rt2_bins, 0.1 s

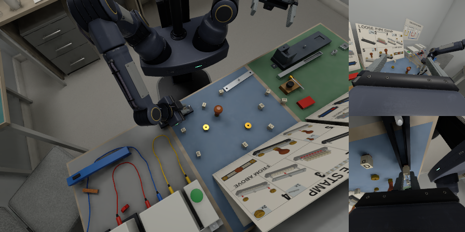R 427 -61 50, -33 57 -75, -94 -29 18, 17. L 288 268 292, 88 -48 -7, -45 -86 23, 110. Camera 734 -87 705, -40 -3 -92, 18 98 -12

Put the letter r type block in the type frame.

0 128 128 126 128 128 128 233 128 128 128 128 128 128 0
